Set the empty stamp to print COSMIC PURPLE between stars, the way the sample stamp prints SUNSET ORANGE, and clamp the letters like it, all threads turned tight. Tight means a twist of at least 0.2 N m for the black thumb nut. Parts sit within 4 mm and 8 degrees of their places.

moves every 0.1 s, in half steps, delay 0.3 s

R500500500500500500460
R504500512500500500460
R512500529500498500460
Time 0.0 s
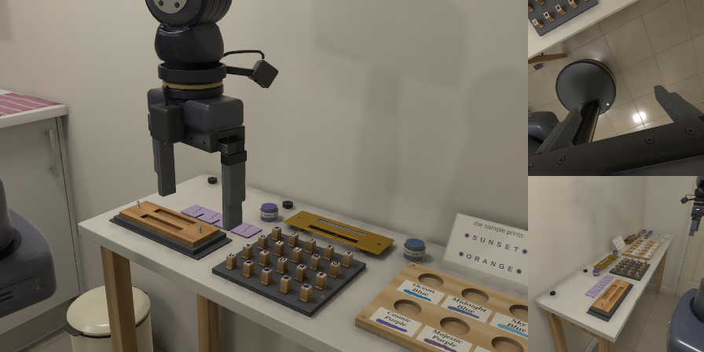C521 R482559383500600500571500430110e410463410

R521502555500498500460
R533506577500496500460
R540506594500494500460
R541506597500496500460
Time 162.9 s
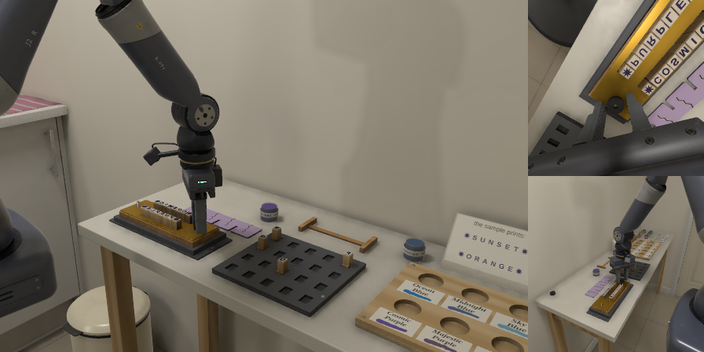C521 R468612477500600500469500595033e434480453

R498498499500506500500
R499500497500512500500
R498500499500524500500
R498500499500556500500
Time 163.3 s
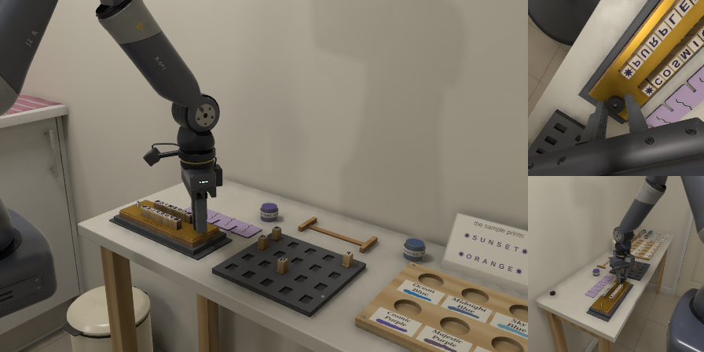C521 R468612477500600500468500595028e434480453

R498500499501590498500
R498500499501604498500
R498500499500608500500
R499500497500608500500
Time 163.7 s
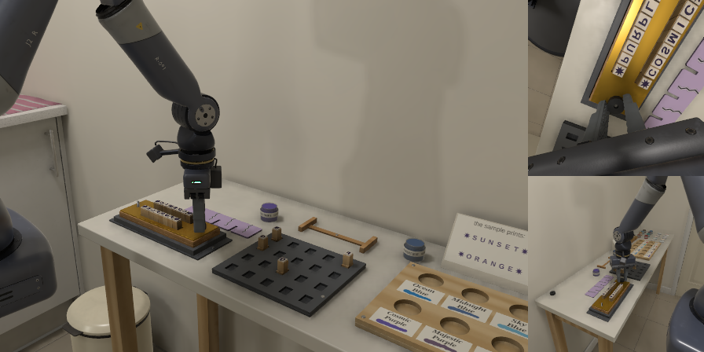C521 R468612477500600500500500600024e434480452

R499500497500606500500
R499500497502608501500
R500500500502602501500
R498500499500578500500
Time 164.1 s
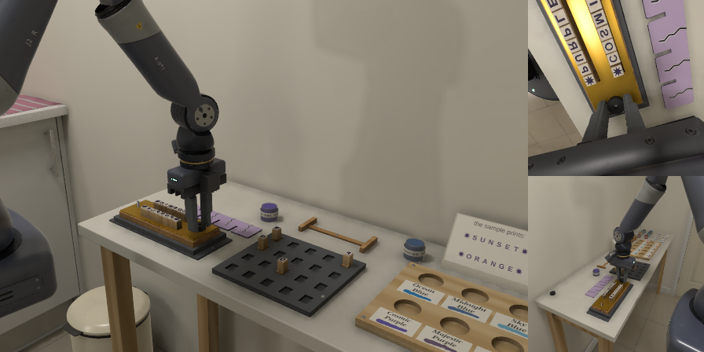C521 R468612477500600500564500577024e434480452

R498500499500550500500
R498500499500538500500
R498500499500536500500
R498500499500536500500
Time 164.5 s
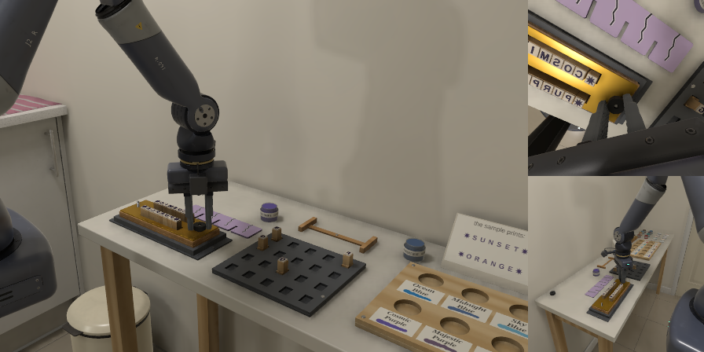C521 R468612477500600500599500512024e434480452

R498500499500540500500
R498500499500564500500
R498500499500592500500
R498500499500606500500
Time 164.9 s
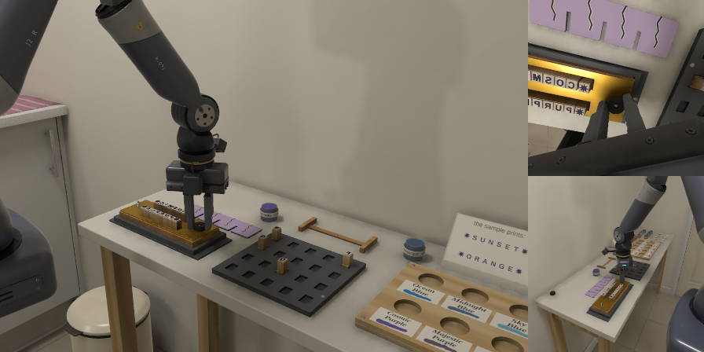C521 R469612477500600500599500484024e434480452

R498500499500608500500
R498500499501606498500
R498500499501608498500
R498500499502608501500
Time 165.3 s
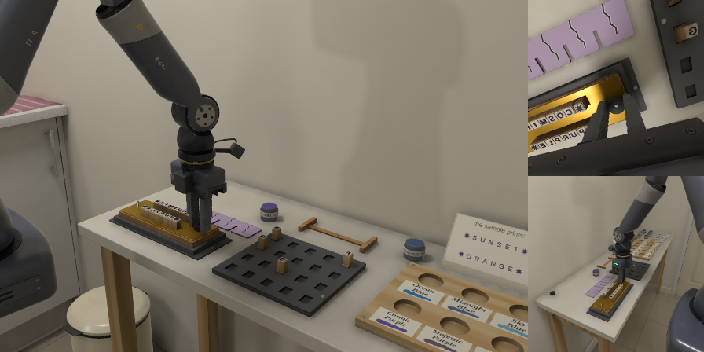C521 R469612477500600500567500426024e434480453

R497500501502606501500
R499500502500604500500
R500500500501608498500
R498500499501608498500
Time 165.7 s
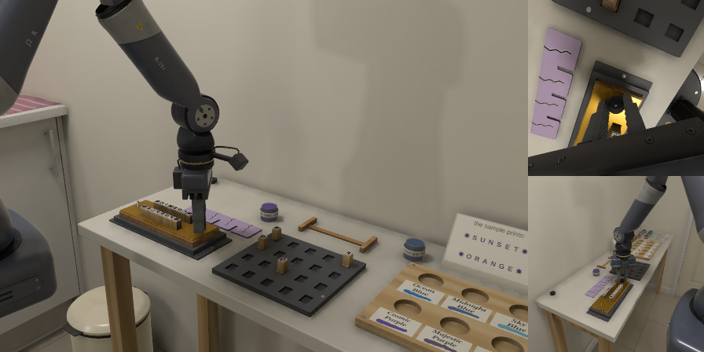C521 R469612477500600500494500400024e434480452

R498500499500606500500
R498500499500608500500
R498500499500608500500
R498500499500606500500
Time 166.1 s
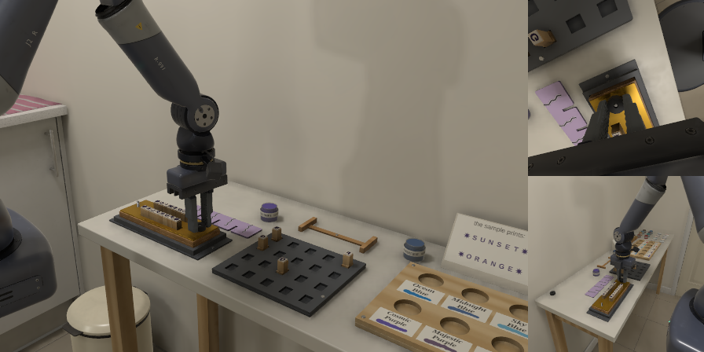C521 R469612477500600500424500435023e434480453

R498498499501608498500
R498500499501608498500
R498500499500600500500
R498498499500562500500
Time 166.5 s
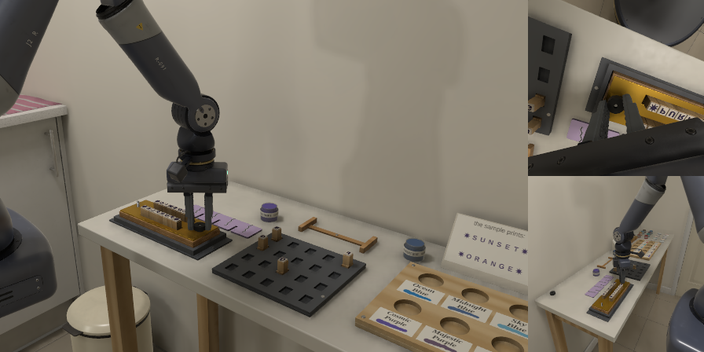C521 R469612477500600499400500510023e434480453

R498498499500524500500
hold
hold
R498498499500500500510
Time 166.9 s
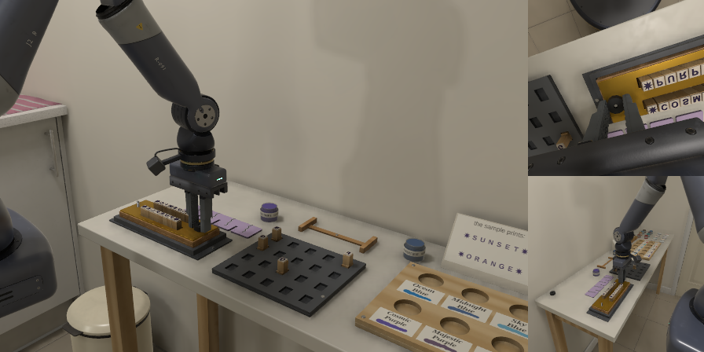C521 R469613477500600499422500563023e434480453

hold
hold
R500500500
R500500500500492500500
R500500500500454500500
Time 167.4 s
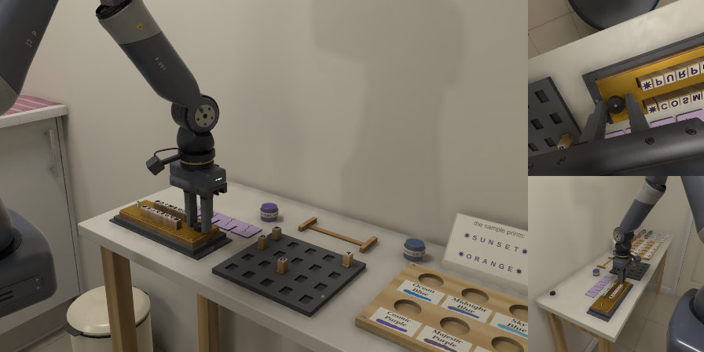C521 R468612477500600499423500563033e434480453

R499498497500414500500
R499498497500396500500
R499500497500392500500
R500500500500390500500
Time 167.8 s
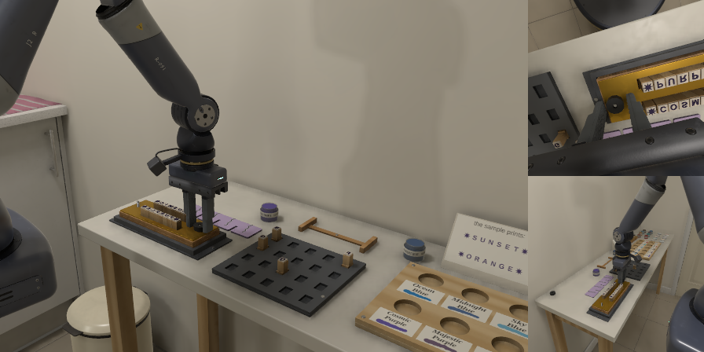C521 R468613477500600499414500551033e434480453

R498498499500390500500
R498498499500390500500
R498500499499392502500
R501500498499392502500
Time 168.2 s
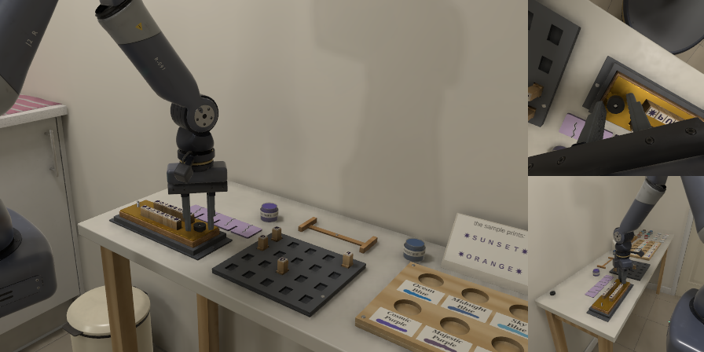C521 R468613477500600500403500475033e434480453

R501498498500390500500
R498498499500390500500
R498500499500392500500
R500500500500392500500
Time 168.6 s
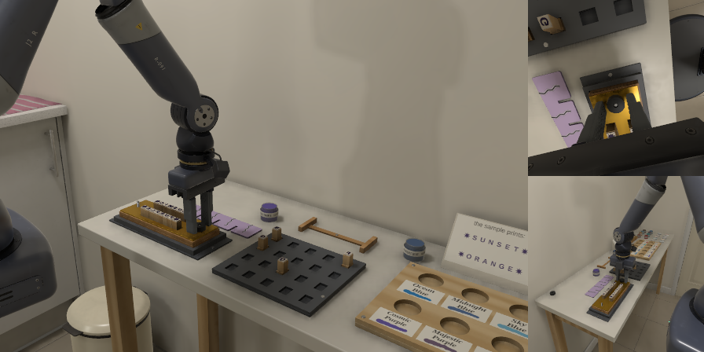C521 R468613477500600500453500412033e434480453

R501500498500390500500
R498498499499390502500
R498498499499392502500
R498500499500392500500
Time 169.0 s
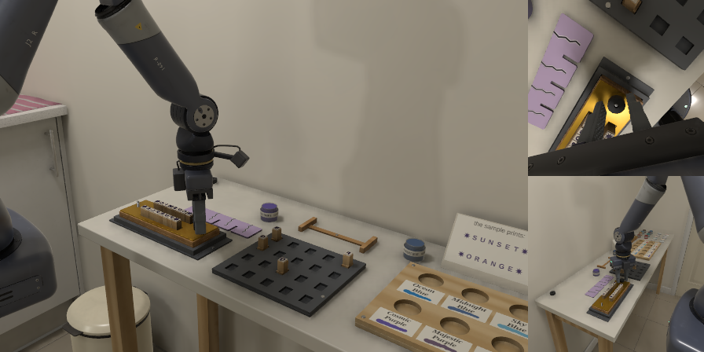C521 R468613477500600500532500405033e434480452

R499500497500390500500
R499498497500390500500
R500498500500390500500
R500500500500392500500
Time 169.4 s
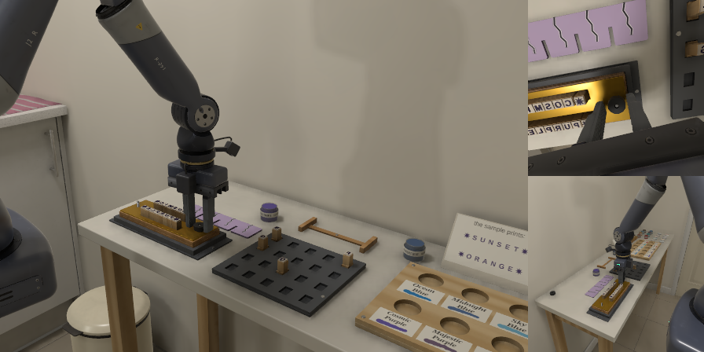C521 R468613477500600500591500458033e434480452

R500500500500392500500
R499498497500392500500
R498498499500392500500
R498500499500392500500
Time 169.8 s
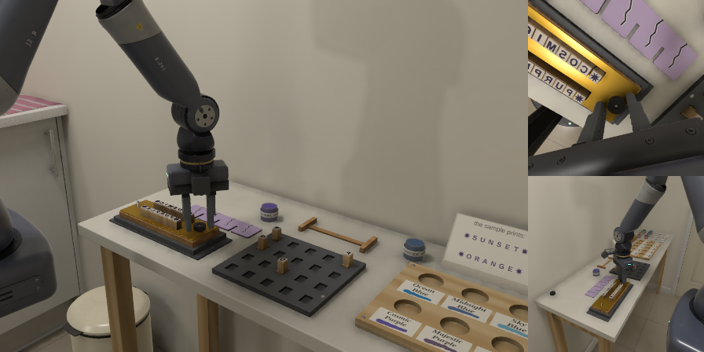C521 R468612477500600500596500529033e434480453

R498500499500390500500
R499498497500392500500
R501498498500398500500
R500500500500436500500
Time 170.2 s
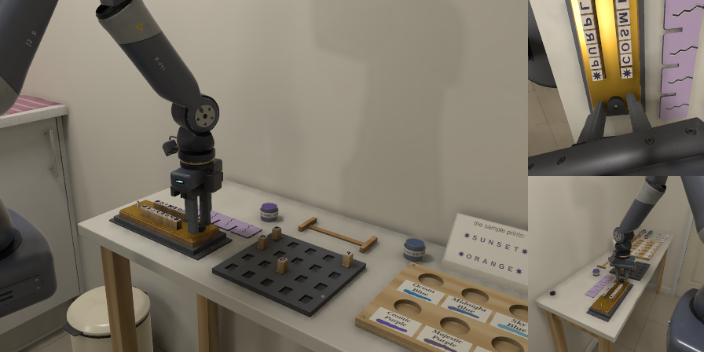C521 R468612477500600500544500590033e434480453

hold
hold
R499498497500500500500
hold
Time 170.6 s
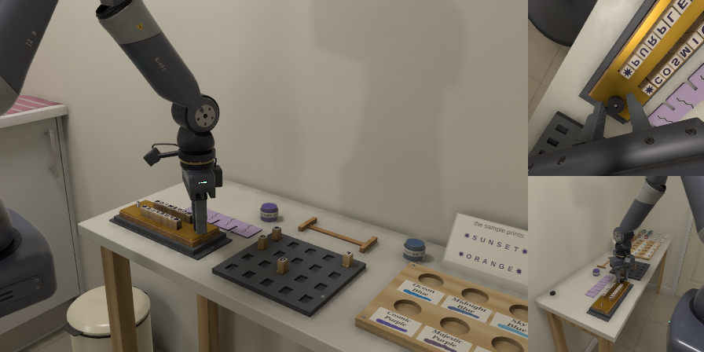C521 R468613477500600500469500595033e434480453

R499498497500500500487
R498500499500502500500
R500500500500506500500
R500500500500512500500
R500500500501524498500
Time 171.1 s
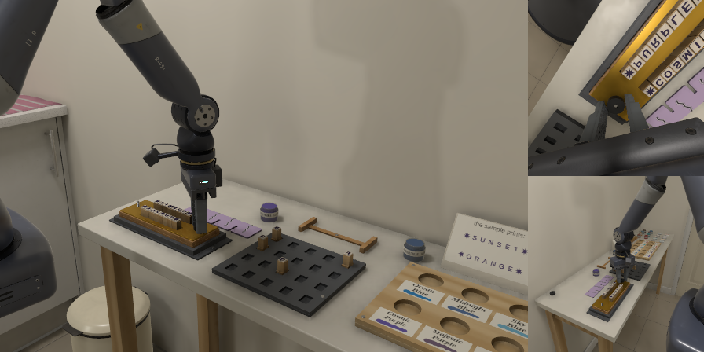C521 R468612477500600499467500595025e434480453

R498500499501556498500
R498500499500588500500
R498500499502604501500
R498500499502602501500
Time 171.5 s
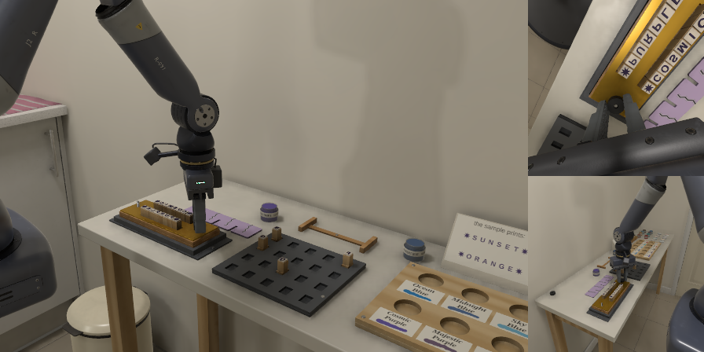C521 R468612477500600500482500598024e434480453

R498500499500578500500
R498500499500550500500
R498500499500538500500
R499500497500536500500
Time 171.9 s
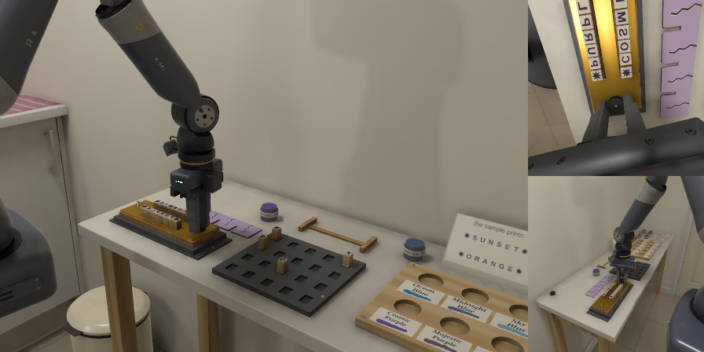C521 R468612477500600500552500585024e434480452

R499500497500536500500
R499500497500540500500
R498500499500564500500
R500500500500592500500
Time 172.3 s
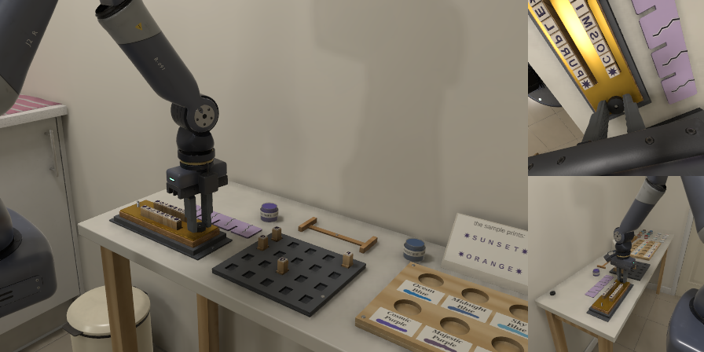C521 R468612477500600500575500566024e434480452

R498500499500606500500
R498500499500602500500
R498500499500576500500
R498500499500550500500
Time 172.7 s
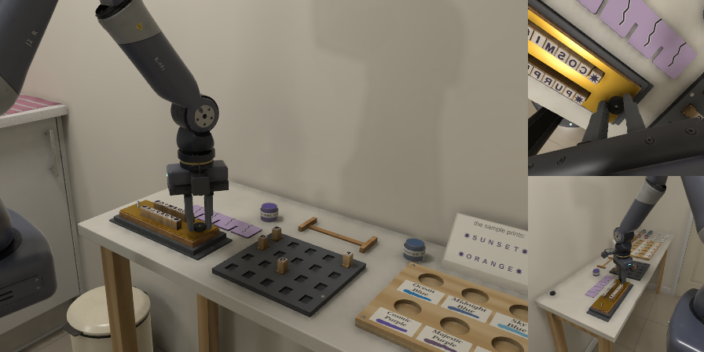C521 R468613477500600500599500517023e434480453

R498500499500538500500
R498500499500536500500
R498500499501536498500
R498500499501540498500
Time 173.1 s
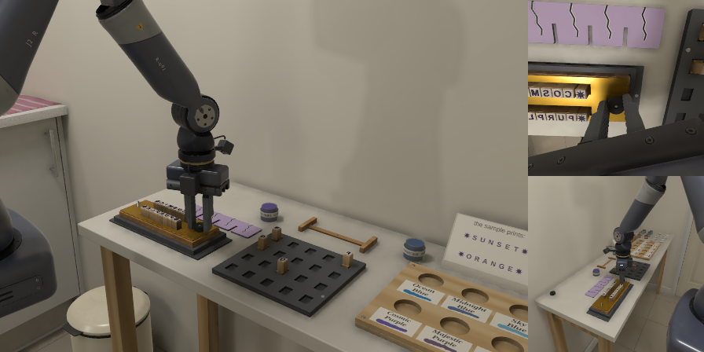C521 R469613477500600500594500466023e434480453

R498500499500564500500
R498500499502590501500
R498500499502604501500
R498500499500608500500
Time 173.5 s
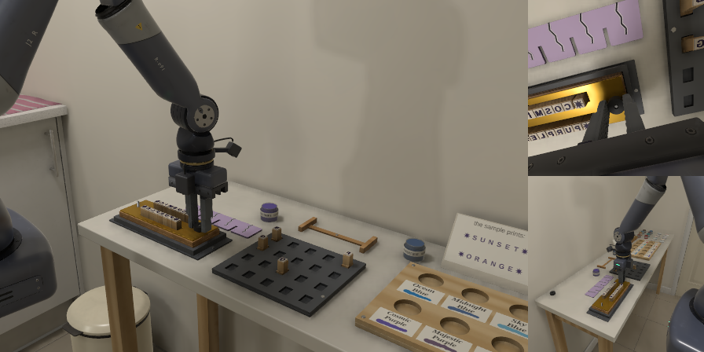C521 R469613477501600500579500439023e434480453

R497500501500608500500
R497500501502606501500
R497500501502608501500
R497500501501600498500
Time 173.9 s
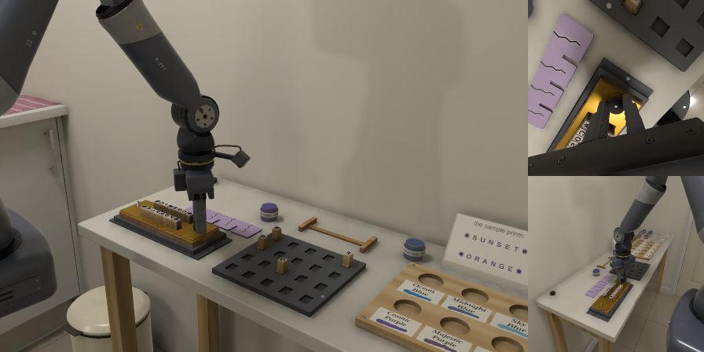C521 R469613477500600500514500401023e434480453

R497500501501576498500
R497500501502552501500
R497500501502540501500
R497500501500536500500
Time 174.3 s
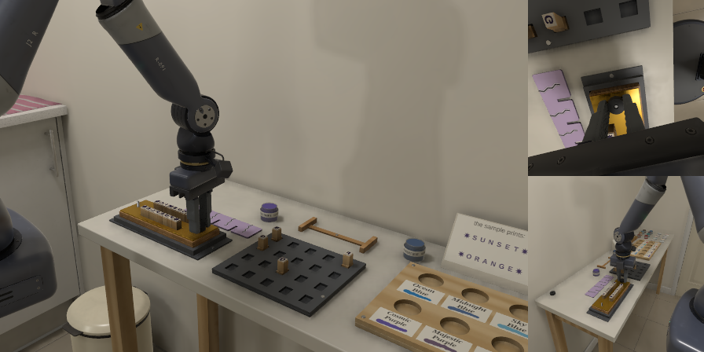C521 R469613477500600499448500414023e434480453

R497500501500534500500
R499500502502540501500
R499500502502566501500
R497500501501592498500
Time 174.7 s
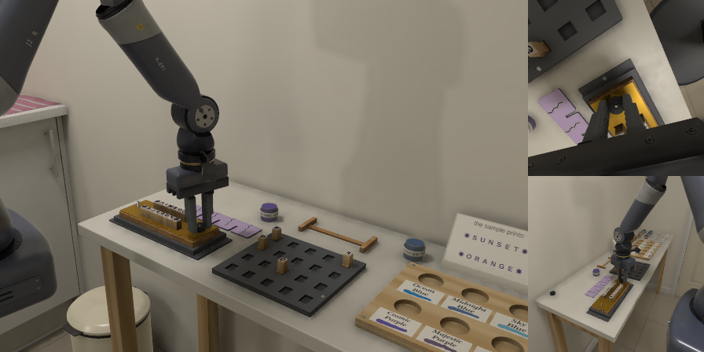C521 R469613477500600499421500439023e434480453

R497500501501604498500
R499498502500608500500
R499498502502608501500
R499498502503598499500
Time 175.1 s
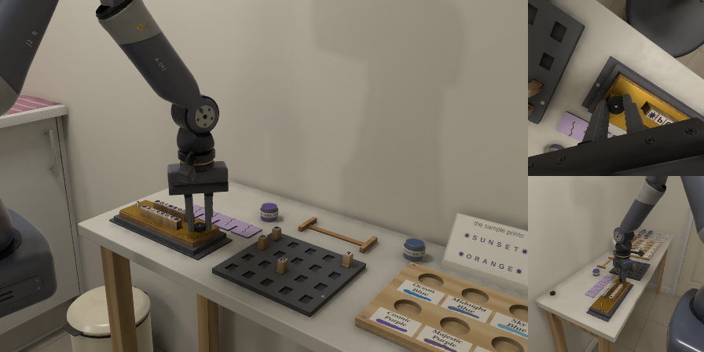C521 R469613477500600500401500489023e434480453

R498498499500562500500
R498498499500522500500
hold
hold
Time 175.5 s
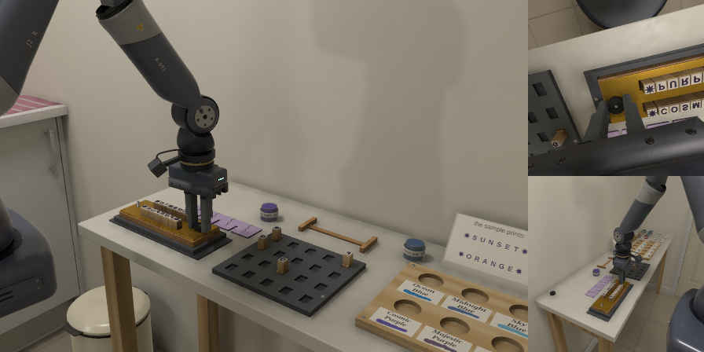C521 R468613477500600500416500555023e434480453

R500498500500498500510
hold
R498500499
R498500499
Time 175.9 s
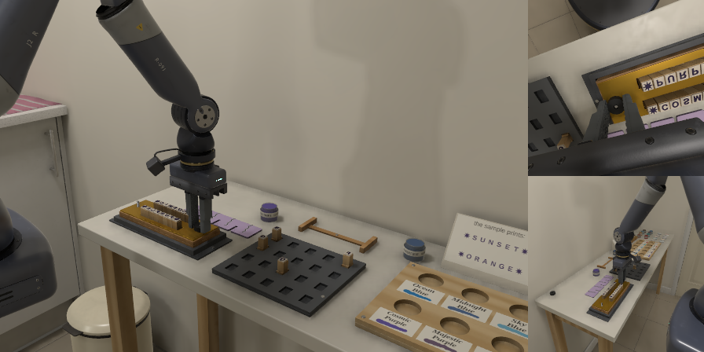C521 R468613477500600500422500563024e434480453

R498500499500494500500
R500498500500456500500
R499498497500416500500
R499498497500398500500
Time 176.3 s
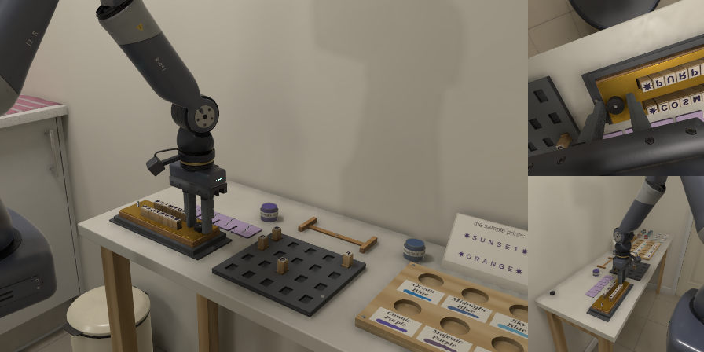C521 R468613477500600500422500562033e434480453

R499500497500394500500
R500500500500392500500
R500500500500394500500
R498498499500392500500
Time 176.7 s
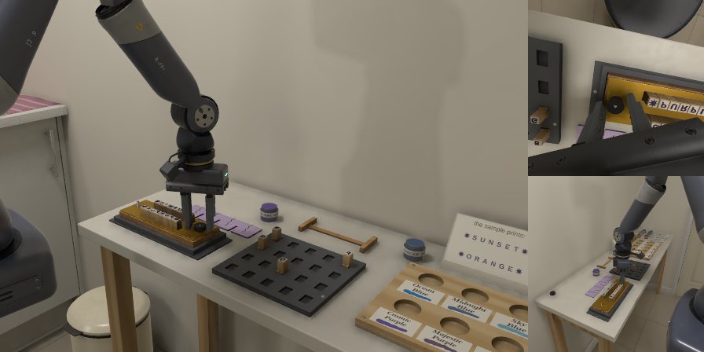C521 R468613477500600500400500506033e434480453

R498498499500392500500
R499500497500392500500
R501500498499394502500
R500500500499392502500
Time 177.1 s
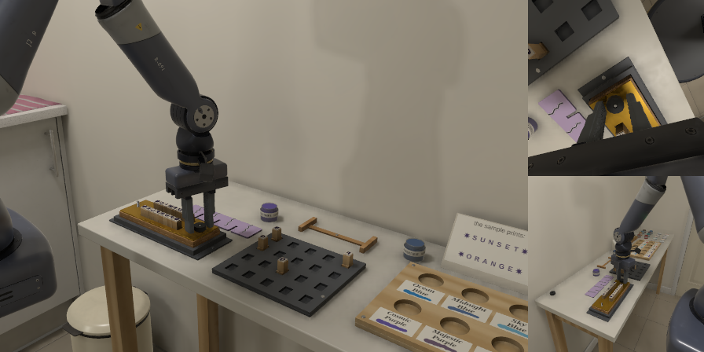C521 R468613477501600500427500432033e434480453

R500498500500392500500
R498498499500396500500
R499498497500392500500
R498500499500392500500
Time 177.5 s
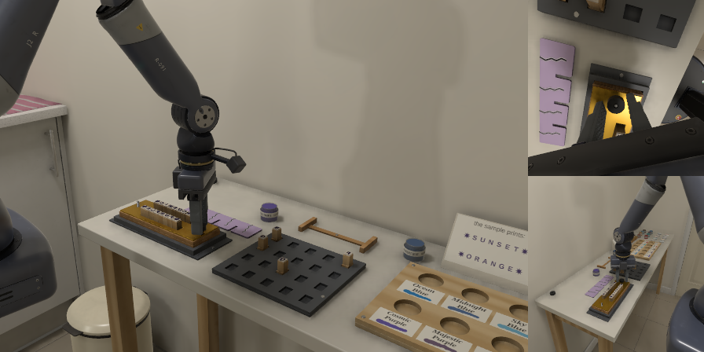C521 R468613477500600500498500400033e434480453

R498500499500394500500
R498500499500394500500
R499498497500392500500
R499498497500394500500
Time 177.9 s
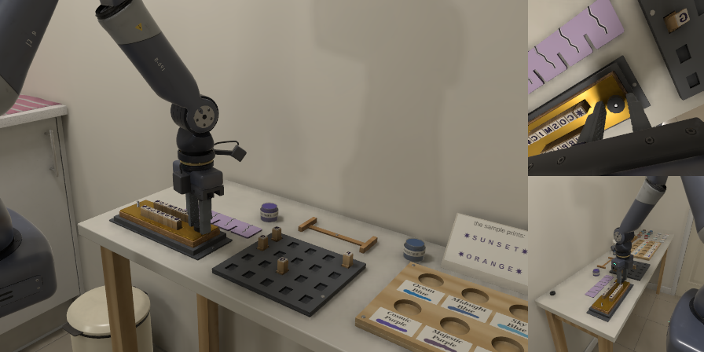C521 R468613477500600500570500429033e434480452

R500498500500392500500
R500500500500392500500
R500500500498392499500
R499500497498394499500
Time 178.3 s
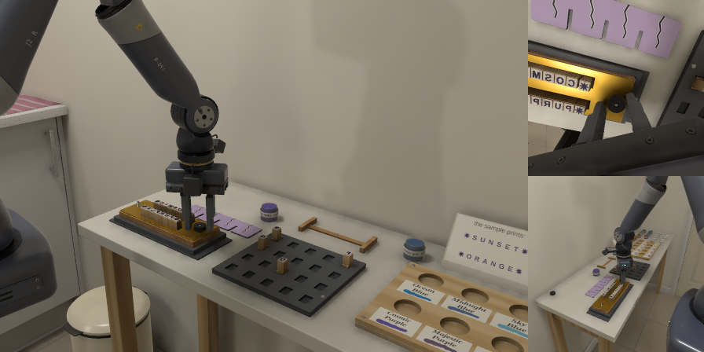C521 R468613477500600500600500500033e434480452

R498498499500392500500
R498498499500392500500
R500498500500394500500
R499500497500392500500
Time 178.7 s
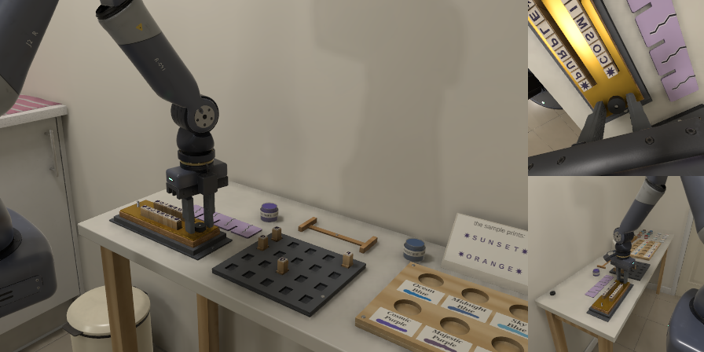C521 R468613477500600500569500573033e434480453

R499500497500400500500
R498500499500438500500
R500498500
hold
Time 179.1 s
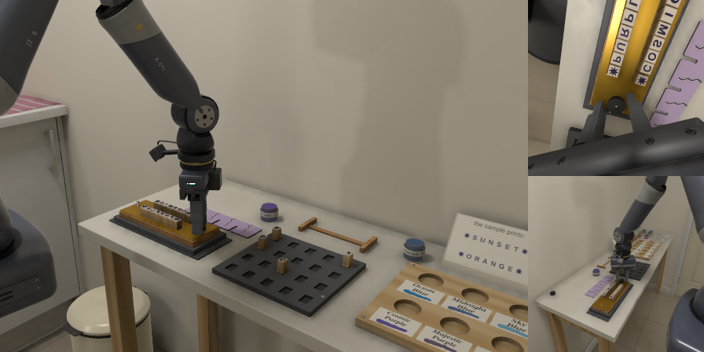C521 R468613477500600500497500600033e434480453

R501498498500500500500
R498500499
R498500499
hold
R499498497500500500480
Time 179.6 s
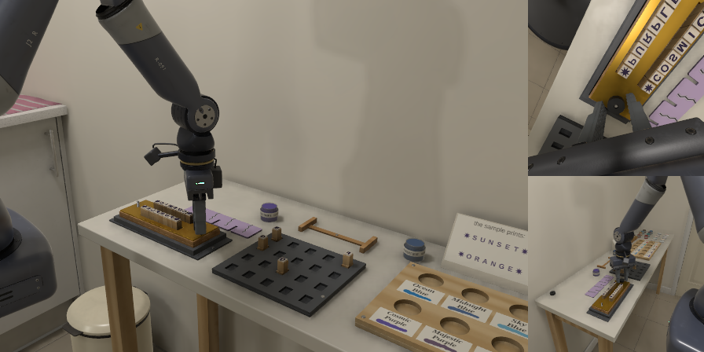C521 R468613477500600500478500598033e434480453

hold
hold
R500500500
R500500500500522500500
R500500500500560500500
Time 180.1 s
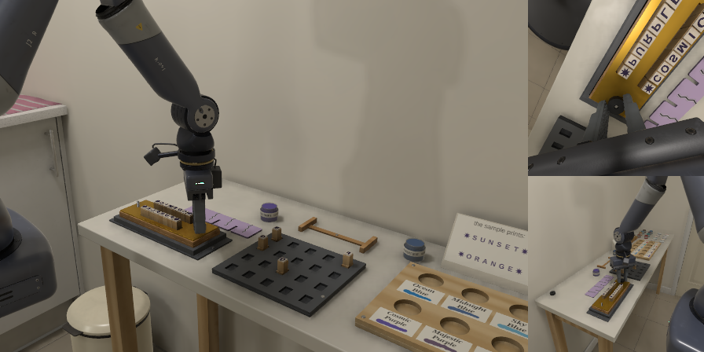C521 R468613477500600500478500598024e434480453

R498500499500586500500
R498500499500594500500
R498500499501594498500
R498500499501596498500
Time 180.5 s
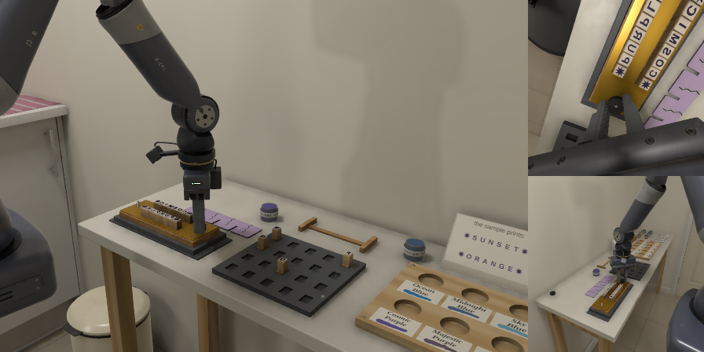C521 R468613477500600500498500600022e434480453

R498500499500596500500
R498500499502594501500
R498500499502596501500
R498500499500594500500
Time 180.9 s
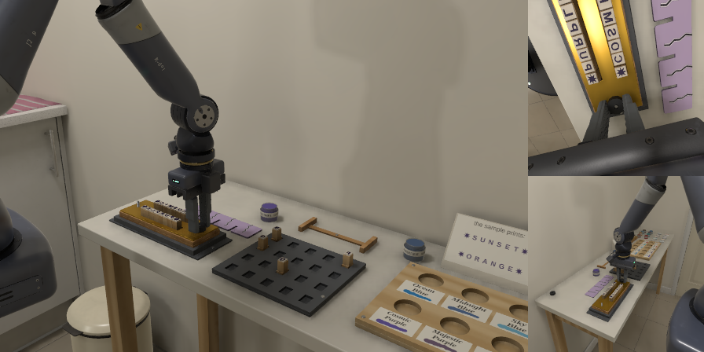C521 R468613477500600500565500576022e434480453

R498500499500596500500
R498500499500596500500
R498500499500594500500
R498500499501596498500
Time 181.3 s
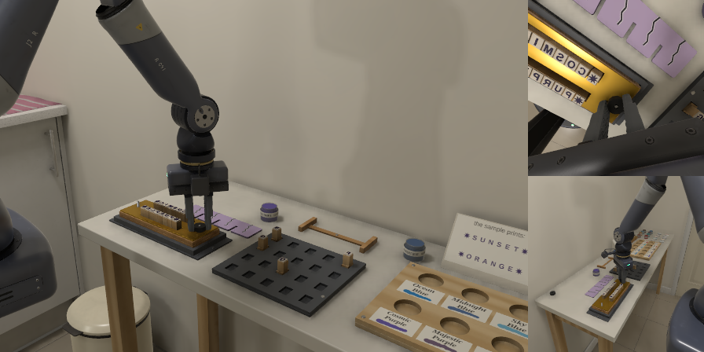C521 R468613477500600500599500516022e434480453

R498500499501586498500
R498500499500570500500
R498500499500564500500
R498500499500558500500
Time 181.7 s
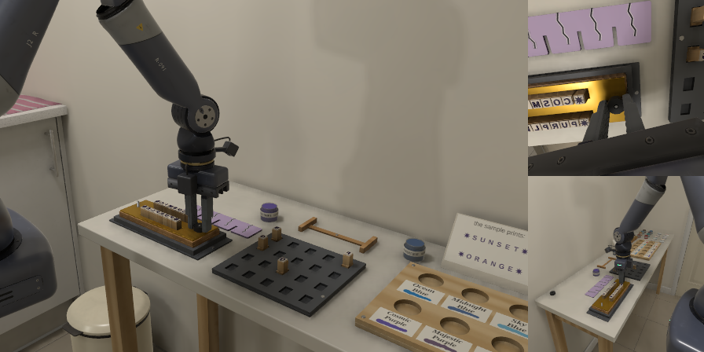C521 R469613477500600500585500447022e434480453

R498500499500558500500
R497500501500560500500
R497500501500560500500
R497500501501558498500
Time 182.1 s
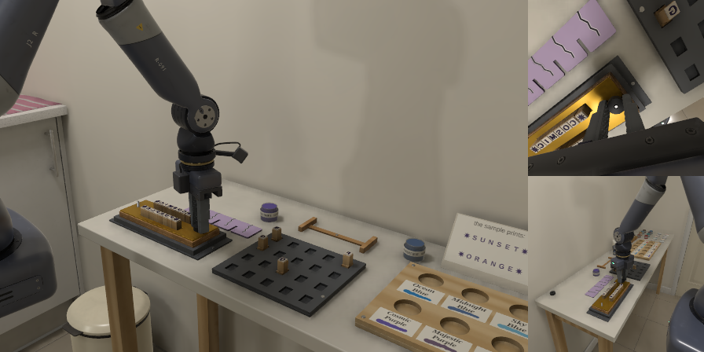C521 R469613477500600500554500416022e434480453

R497500501501558498500
R497500501502558501500
R497500501502558501500
R497500501500560500500
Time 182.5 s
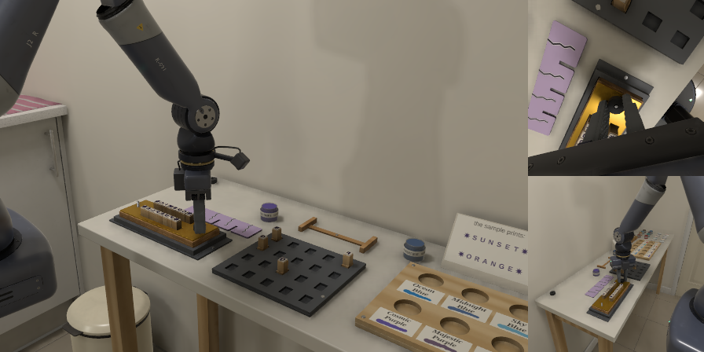C521 R469613477500600500513500401022e434480453

R497500501500560500500
R497500501502558501500
R497500501502550501500
R498500499500492500500
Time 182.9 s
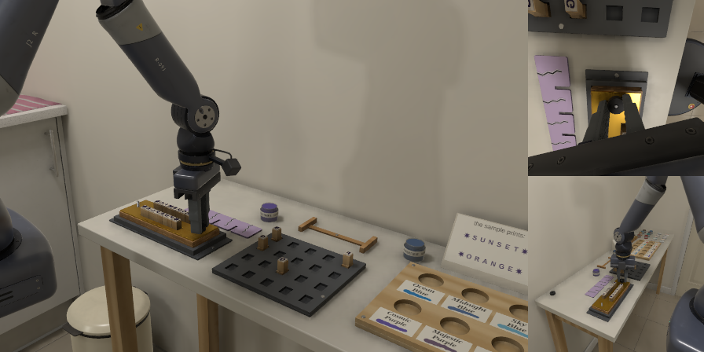C521 R469613477500600500464500407022e434480453

hold
hold
R498498499500498500500
hold
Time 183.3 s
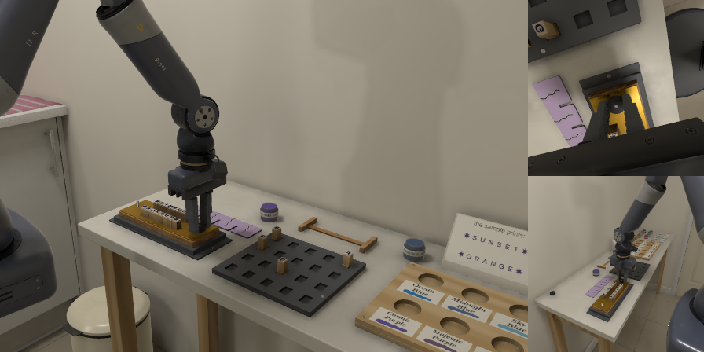C521 R469613477500600500443500418022e434480453

hold
R500498500500504500500
R500498500500508500500
R501500498500508500500
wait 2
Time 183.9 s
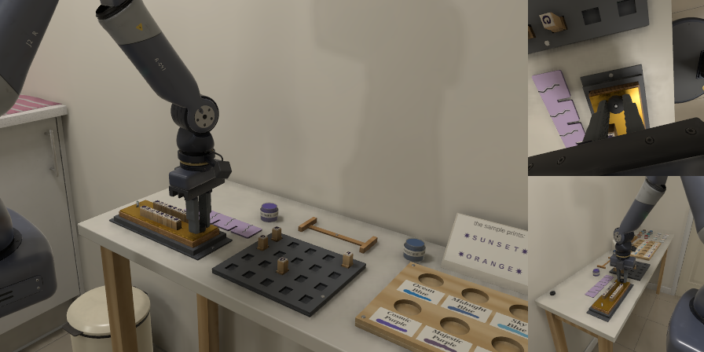C521 R468613477500600500446500416022e434480453

R498500499500502500511
hold
hold
R501498498
R501496498
